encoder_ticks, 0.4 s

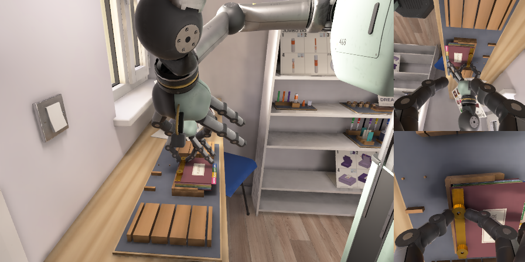R joints 90 10 -115 76 -65 6 -22, 568 -45 72, 0 1 -100, -100 1 0, 12, tips 0 -16 144, 23 97 134, 0 14 145, -23 94 137. L joints 100 62 -98 103 -64 30 -42, 522 215 272, -1 -57 -82, 100 -2 0, 30, tips 0 25 145, 23 -103 129, 0 -23 146, -23 -102 129. Torso joints 853. Base. Camera 473 641 455, 7 -92 -38, -100 -7 0
3076,2156,737,2913,1308,2117,1801,12,0,-16,144,23,97,134,0,14,145,-23,94,137,3184,2748,930,3226,1320,2388,1570,30,0,25,145,23,-103,129,0,-23,146,-23,-102,129,853,0,0,2048

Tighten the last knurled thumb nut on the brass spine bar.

3026,2171,823,2890,1243,2057,2206,0,0,-15,144,23,97,133,0,12,145,-23,93,137,3181,2749,928,3226,1323,2386,1569,30,0,25,145,23,-103,129,0,-23,146,-23,-102,129,856,0,0,2048
